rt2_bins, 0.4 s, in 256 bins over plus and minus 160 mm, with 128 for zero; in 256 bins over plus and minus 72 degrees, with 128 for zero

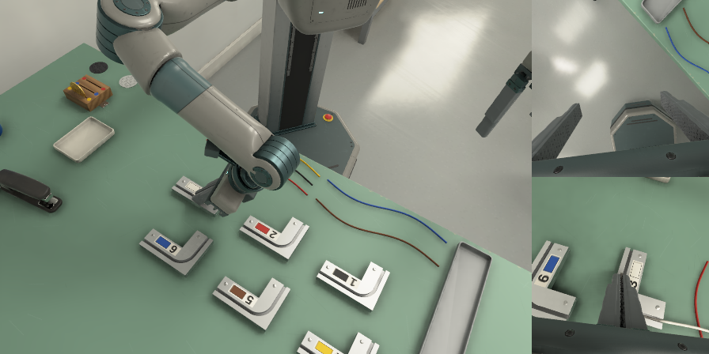R 524 -513 33, -41 -44 -80, -73 68 0, 2. L 653 104 203, 0 0 -100, 0 -100 0, 128. Camera 970 -565 729, -53 24 -81, 34 94 5

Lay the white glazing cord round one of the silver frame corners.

0 106 113 128 128 128 119 255 128 128 128 128 128 128 0
